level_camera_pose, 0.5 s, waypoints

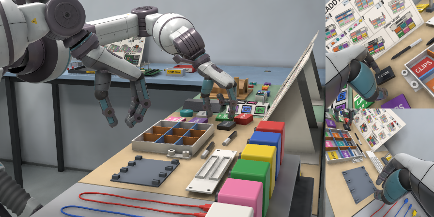R -96 251 965, 1 100 0, 97 -1 25, 16, tips 21 40 154, 30 76 154, 6 76 155. L 183 360 1429, 2 100 0, -89 2 45, 32, tips 21 -22 153, 22 -94 155, 8 -54 93. Base. Camera 406, 0 23 97, 100 2 0
R476563491501600500597499525016t500500500i500500500m500500500 L546590607502600500411502545032t500500500i500500500m500500500 B500500500

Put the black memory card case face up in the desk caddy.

Rt500499500 L550591603501600500412501547032
